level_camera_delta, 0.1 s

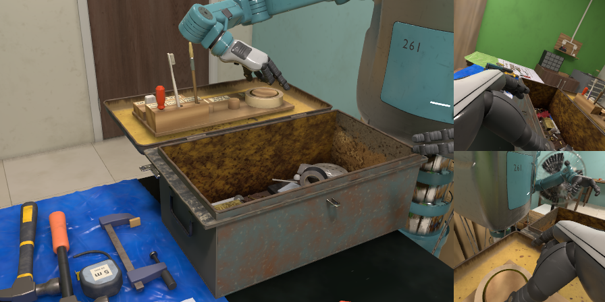R 106 358 1083, 45 80 40, 72 -5 -70, 72, tips 15 -12 123, 16 105 124, 6 44 75. L 357 316 683, -60 39 70, 79 12 61, 96, tips 15 12 123, 21 -106 124, 4 -106 125. Base. Camera 1321, 1 45 89, 100 -2 0

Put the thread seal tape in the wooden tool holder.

R506494490500498502486t500513502i500492502m500500500 B500500500
